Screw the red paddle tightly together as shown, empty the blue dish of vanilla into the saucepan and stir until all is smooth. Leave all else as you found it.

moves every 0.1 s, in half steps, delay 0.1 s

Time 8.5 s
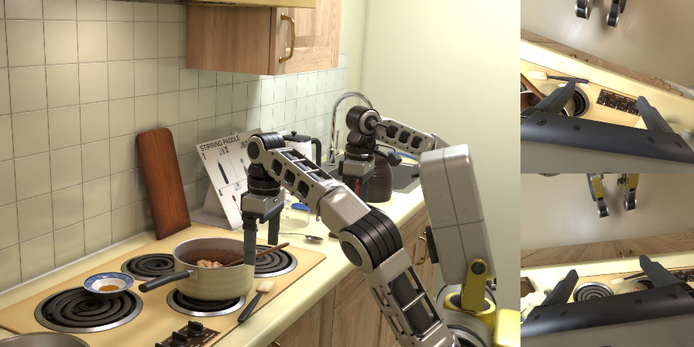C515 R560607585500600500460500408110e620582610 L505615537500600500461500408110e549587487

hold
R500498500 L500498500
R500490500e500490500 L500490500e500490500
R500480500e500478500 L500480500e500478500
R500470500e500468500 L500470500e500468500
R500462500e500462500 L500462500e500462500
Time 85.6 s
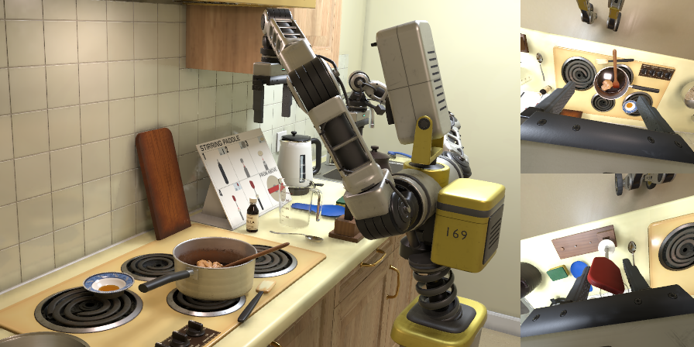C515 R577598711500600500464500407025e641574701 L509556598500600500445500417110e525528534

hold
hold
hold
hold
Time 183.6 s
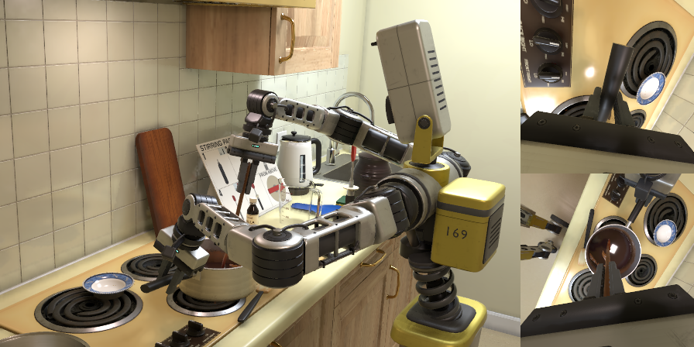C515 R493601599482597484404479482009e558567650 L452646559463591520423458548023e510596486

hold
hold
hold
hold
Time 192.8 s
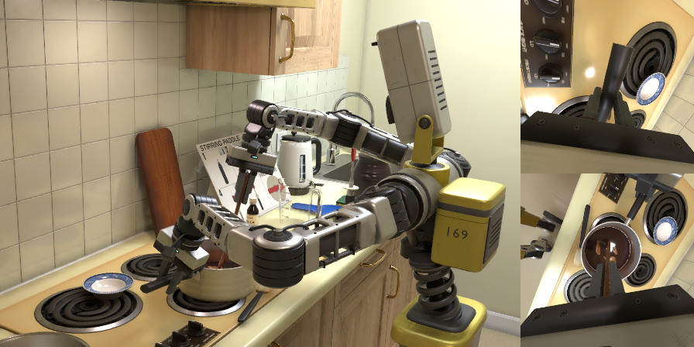C515 R492607599478597488404476483009e558569650 L452646558463591519423459548023e510596486

R500520500
R499522502
R501524503
R499500502501500498500 L497502501500500500500
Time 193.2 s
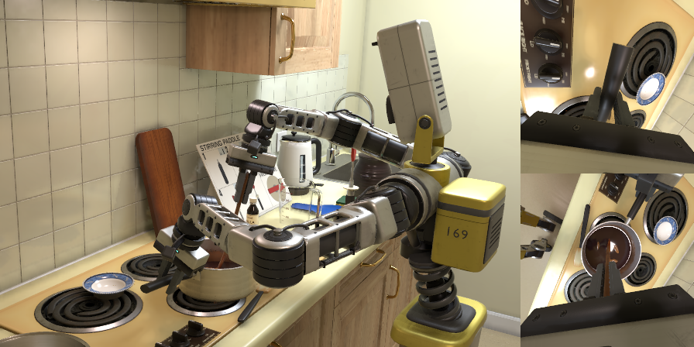C515 R492607599478597488404476483009e558569651 L452646558463591519423459548023e510596487

R497500501
hold
hold
hold
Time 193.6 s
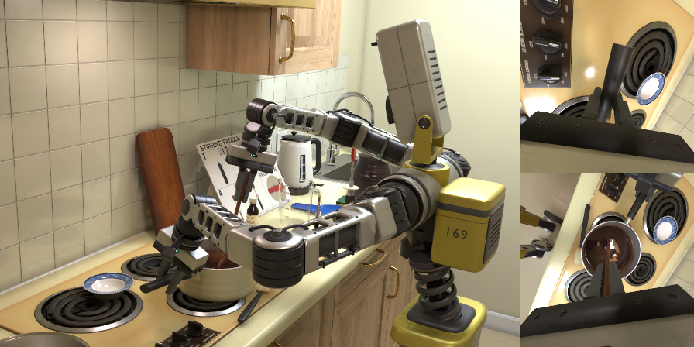C515 R492606599479597488404477483009e558569650 L452646558463591520423459548023e510597487

hold
hold
hold
hold
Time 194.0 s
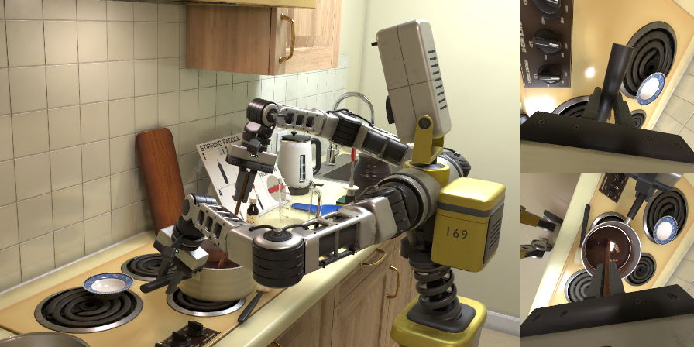C515 R492606599479597488404477483009e558569650 L452646558463591520423459548023e510596487

hold
hold
hold
hold
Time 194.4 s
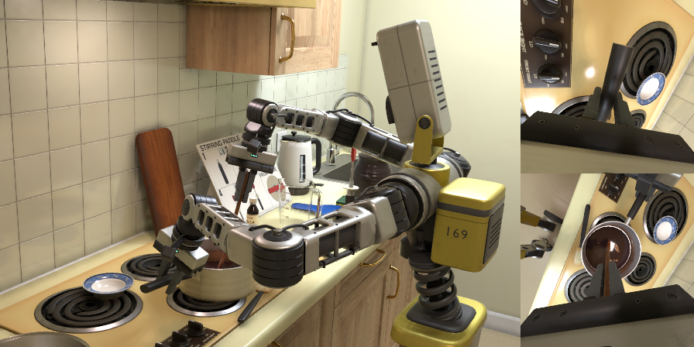C515 R492606599479597488404477483009e558569650 L452646558463591520423459548023e510596487

hold
hold
hold
hold
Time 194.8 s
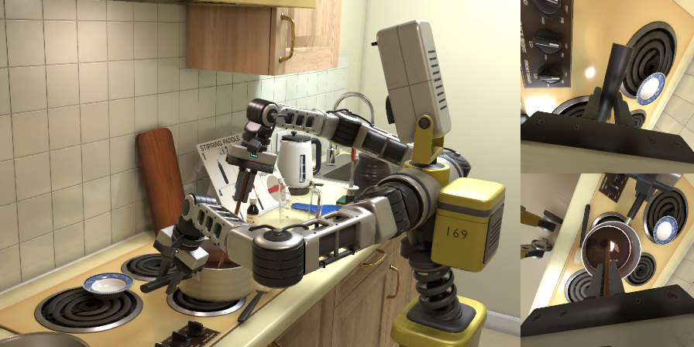C515 R492606599479597488404477483009e558569650 L452646558463591520423459548023e510596487

hold
hold
hold
hold
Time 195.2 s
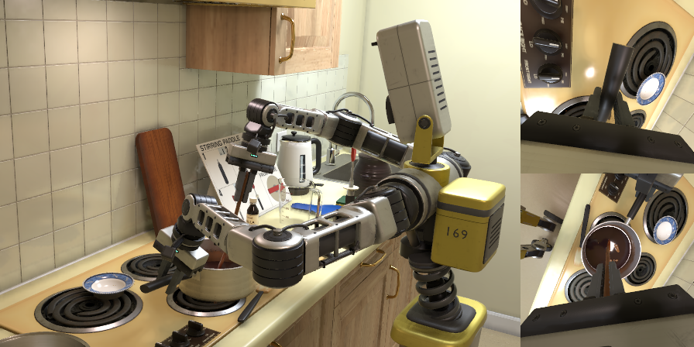C515 R492606599479597488404477483009e558569650 L452646558463591520423459548023e510596487

hold
hold
hold
hold
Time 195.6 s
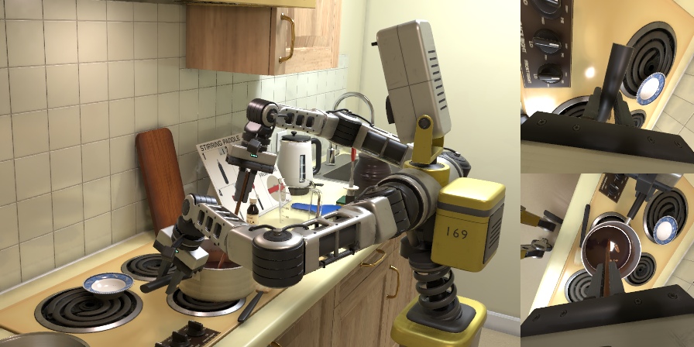C515 R492606599479597488404477483009e558569650 L452646558463591520423459548023e510596487

hold
hold
hold
hold
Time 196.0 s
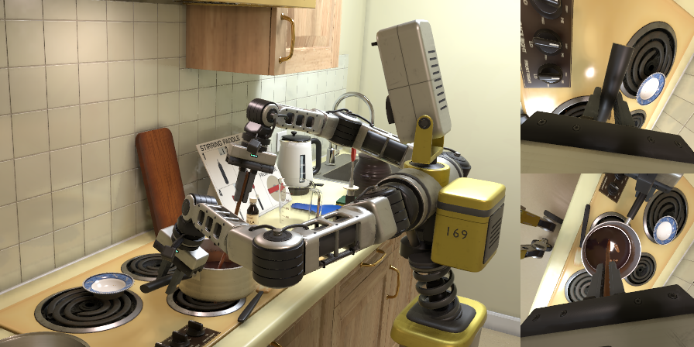C515 R492606599479597488404477483009e558569650 L452646558463591520423459548023e510596487

R535508499497498492500
R568510503496496488500
R562512533502498488500
R534514567511500487500
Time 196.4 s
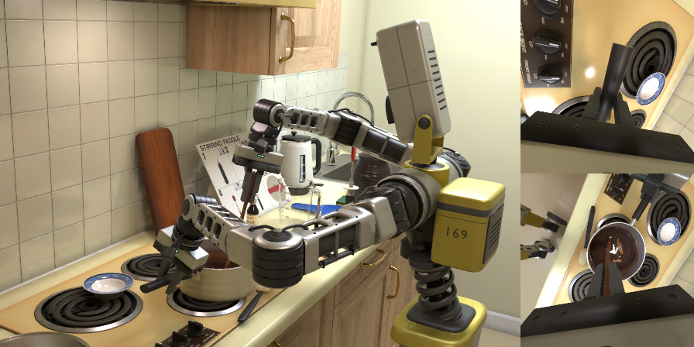C515 R499606599479597486404477482009e561569659 L452646558463591520423459549023e510596486

R493518579516502491500
R455520571518504498500
R428518536512504509500
R416520500505502515500
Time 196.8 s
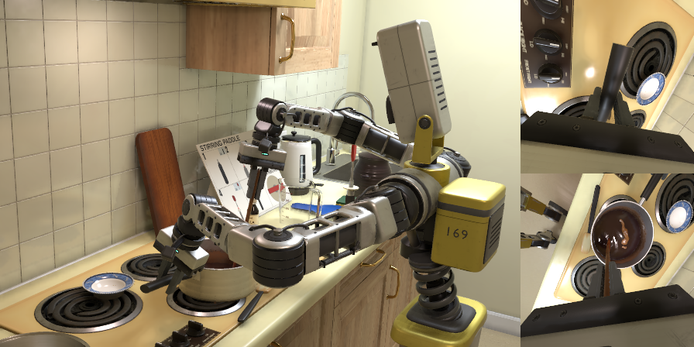C515 R496608613481598493404480482009e561569659 L452646558463591519423459548023e510596487

R428520459497500514500
R450522429489496511500
R489522418483494504500
R525518426482496497500 L497502501
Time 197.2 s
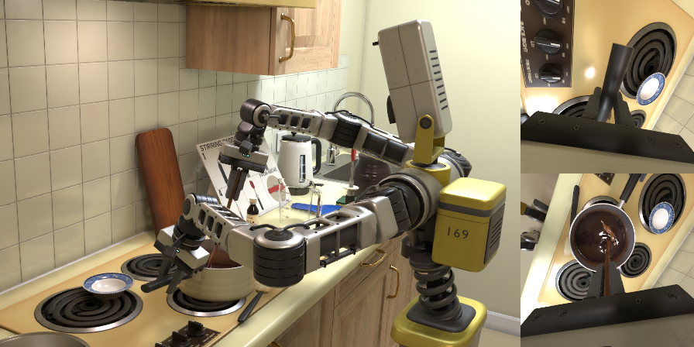C515 R485608603475596491405474481009e557571648 L452646558463591519423458548023e510596487

R559510452487496489500
R580512488495496481500
R578510531502500477500
R561510564511502478500
